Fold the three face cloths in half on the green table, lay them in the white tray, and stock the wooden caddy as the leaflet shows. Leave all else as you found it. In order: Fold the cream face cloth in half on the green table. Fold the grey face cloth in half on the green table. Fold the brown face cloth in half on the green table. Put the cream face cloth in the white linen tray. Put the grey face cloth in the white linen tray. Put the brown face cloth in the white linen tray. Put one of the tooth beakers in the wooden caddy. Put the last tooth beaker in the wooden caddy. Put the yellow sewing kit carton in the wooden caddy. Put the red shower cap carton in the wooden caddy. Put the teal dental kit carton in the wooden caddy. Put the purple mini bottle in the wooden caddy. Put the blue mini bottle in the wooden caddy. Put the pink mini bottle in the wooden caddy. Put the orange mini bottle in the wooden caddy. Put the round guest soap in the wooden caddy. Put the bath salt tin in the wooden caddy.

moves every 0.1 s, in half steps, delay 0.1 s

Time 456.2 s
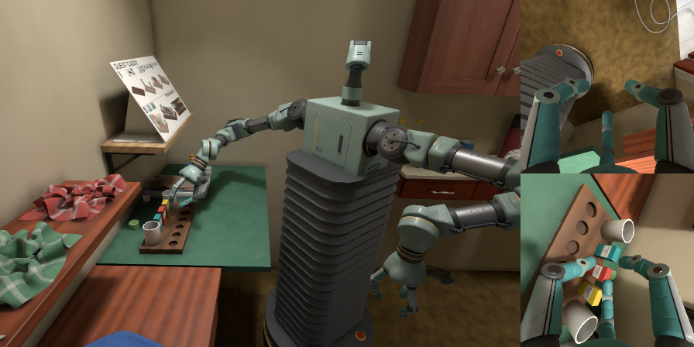C525 R428644493453569445418442498040t500472647i524514647m476514647e476602592 L598652389500600500509500400060t500538646i533481646m467481646e662563383

R519486539534480522500
R520486541533482523500
R519486539533482523500
R518486540533482523500
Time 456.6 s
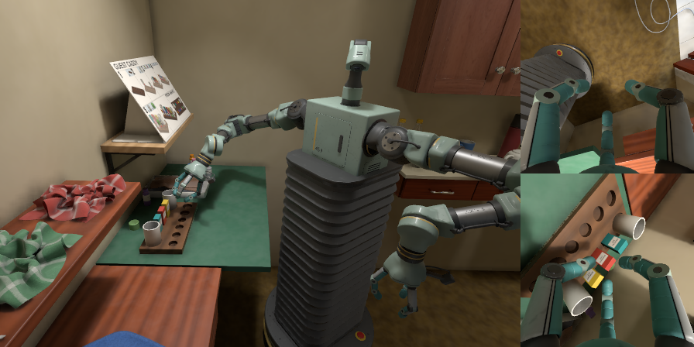C525 R431642499450573453428435476040t500472647i524514647m476514647e476598595 L598652389500600500509500400060t500538646i533481646m467481646e662563383

R513490545534482522500
R505492552534482522500
R497496559534482522500
R493496563532480521500
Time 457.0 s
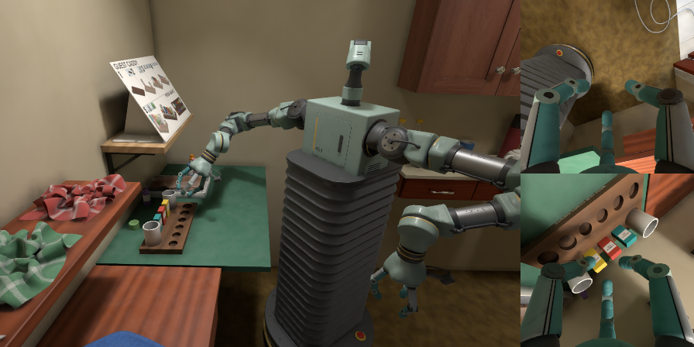C525 R433640507444574462441433456040t500472647i524514647m476514647e477594598 L598652389500600500509500400060t500538646i533481646m467481646e662563383

R492498565534480522500
R492498565534480522500
R492500565534482522500
R492498565533482523500
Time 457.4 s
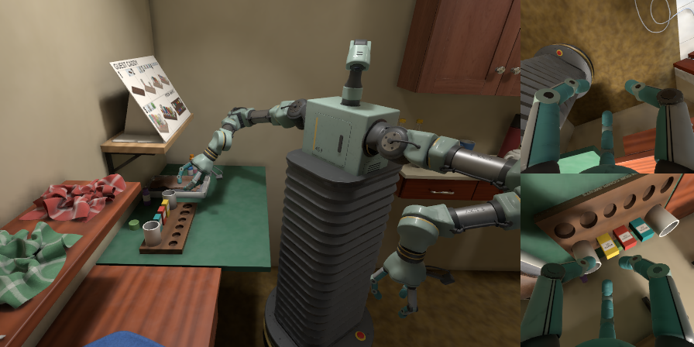C525 R431640519438573471458438434040t500472647i524514647m476514647e481589605 L598652389500600500509500400060t500538646i533481646m467481646e662563383

R492498565533482523500
R492498565533482523500
R487498565532482521500
R482500563530482520500
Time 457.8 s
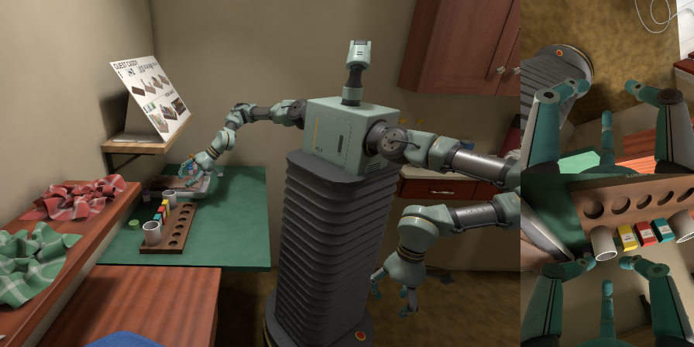C525 R429640530431569478473447419040t500472647i524514647m476514647e484584611 L598652389500600500509500400060t500538646i533481646m467481646e662563383

R459506555525486517500
R433512545520490514500
R410514537513494509500
R400518530510494507500
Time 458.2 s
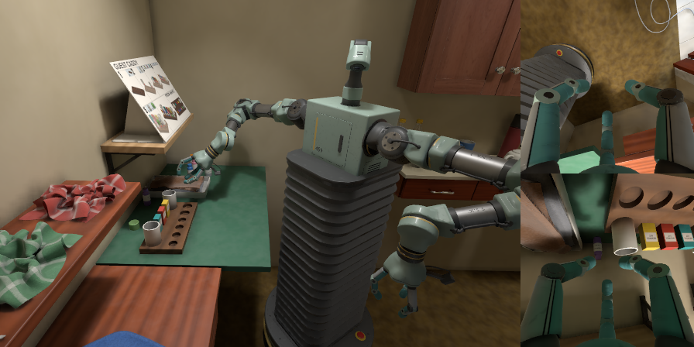C525 R421642539426565482485458411040t500472647i524514647m476514647e486582613 L598652389500600500509500400060t500538646i533481646m467481646e662564383

R394520519506496505500
R395524503504496504500
R396526488e461542444
R400526481
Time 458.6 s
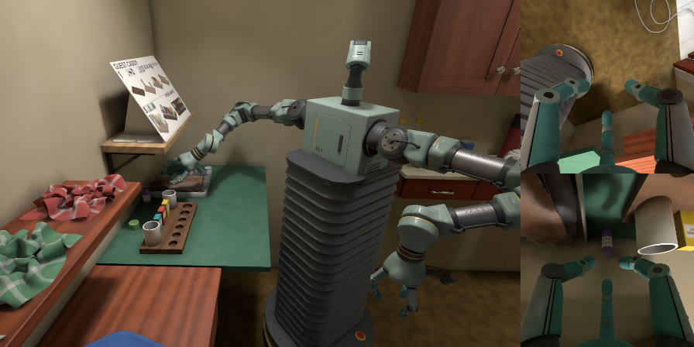C525 R403646542425564482488461409040t500472647i524514647m476514647e482587608 L598652389500600500509500400060t500538646i533481646m467481646e662564383

R413522481
R434518485
R462510492
hold
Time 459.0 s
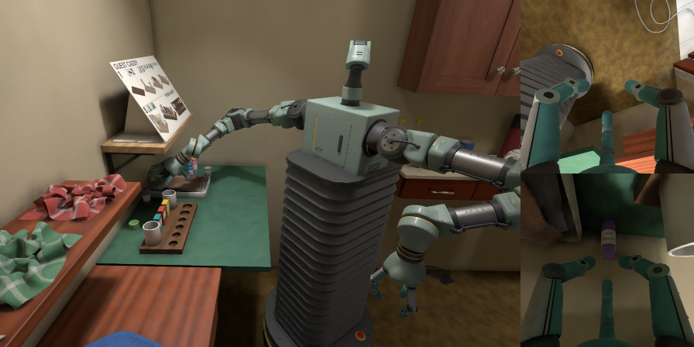C525 R388650539425564482489461408040t500472647i524514647m476514647e477592599 L598652389500600500509500400060t500538646i533481646m467481646e662563383

hold
hold
hold
R496500498
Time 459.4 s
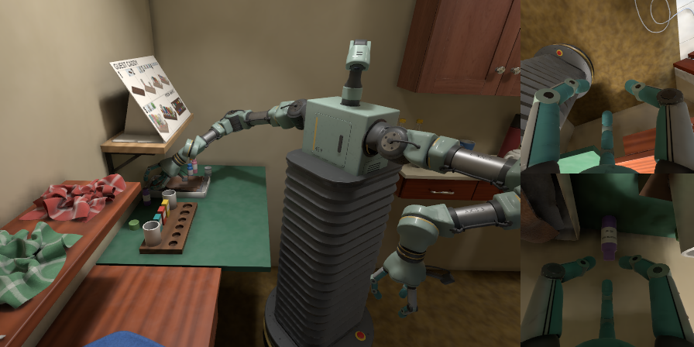C525 R387650539425564482489461408040t500472647i524514647m476514647e477592599 L598652389500600500509500400060t500538646i533481646m467481646e662563383

R491504496
R483508494
R479512492
R475516492
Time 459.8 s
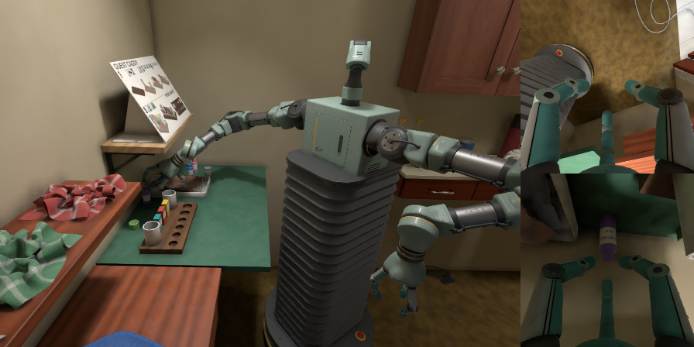C525 R385652537425564483489461408040t500472647i524514647m476514647e476594597 L598652389500600500509500400060t500538646i533481646m467481646e662563383

R475518492
R478516495
R484512496
R491506500
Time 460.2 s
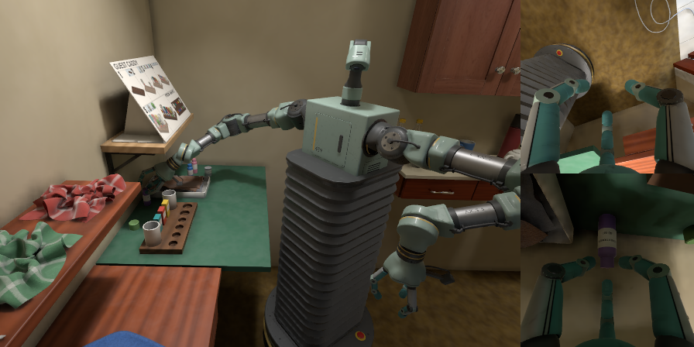C525 R380655536425564482489461408040t500472647i524514647m476514647e474596593 L598652389500600500509500400060t500538646i533481646m467481646e662563383

hold
hold
hold
Rt500504500i496498500m504498500
Rt500509500i493496500m507496500
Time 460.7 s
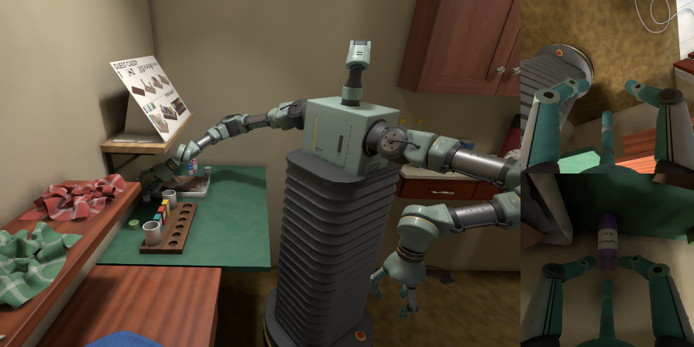C525 R380656536425564483489461408040t500472647i524514647m476514647e474597592 L598652389500600500509500400060t500538646i533481646m467481646e662563383

Rt500504499i495497498m505497498
Rt500503500i498498500m503499500
Rt500505500i496498500m504498500
Rt500504501i497498501
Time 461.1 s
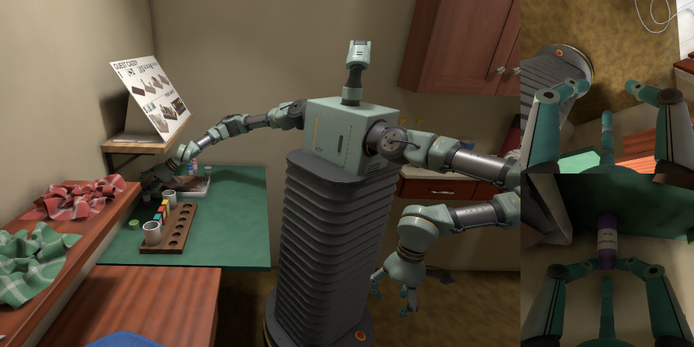C525 R380656536425564482489461408027t500478646i519511646m482511646e474597592 L598652389500600500509500400060t500538646i533481646m467481646e662563383

Rt500504500i496498500
Rt500502498i497497498m503498498
Rt500504497i494495496m505497497
Ri495496496
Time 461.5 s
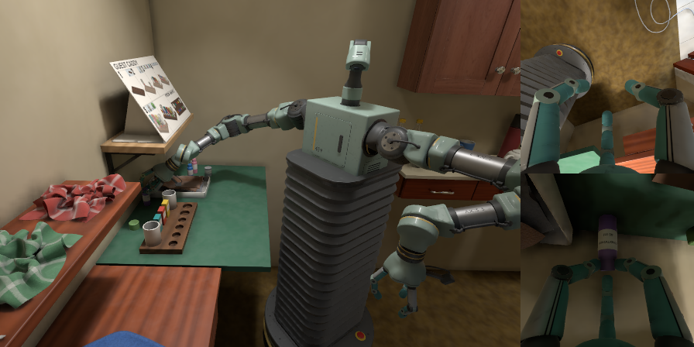C525 R380656536425564482489461408020t500481646i516510646m486508645e474597592 L598652389500600500509500400060t500538646i533481646m467481646e662563383

Rt500507498i494495497m505497498
hold
Ri495494498
Rt500505498
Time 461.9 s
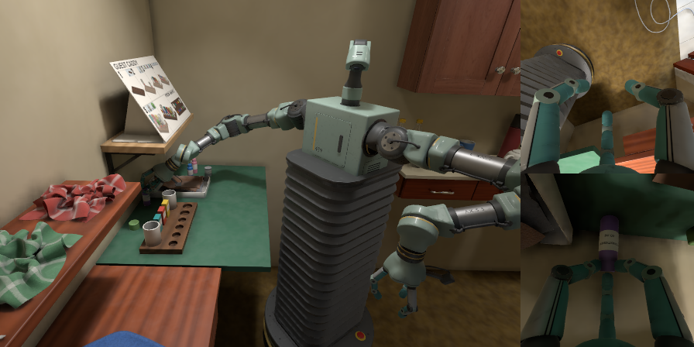C525 R380656536425564483489461408016t500482646i516511646m491505643e474597592 L598652389500600500509500400060t500538646i533481646m467481646e662563383

hold
hold
R511486505
R521474511
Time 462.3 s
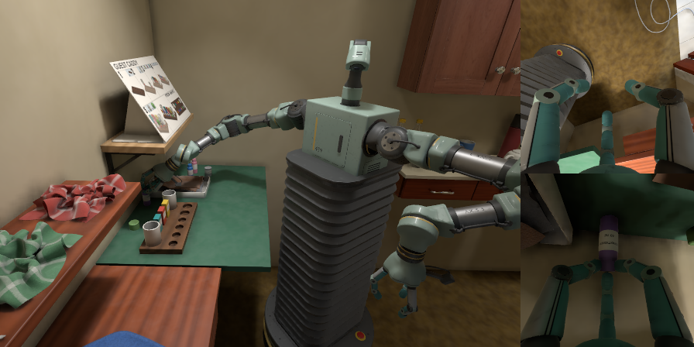C525 R380656536425564482489461408016t500482646i516511646m491505643e474597592 L598652389500600500509500400060t500538646i533481646m467481646e662563383

R542468519503502499500
R564470523504502500500
R582476523506500501500i495492497
R589478520
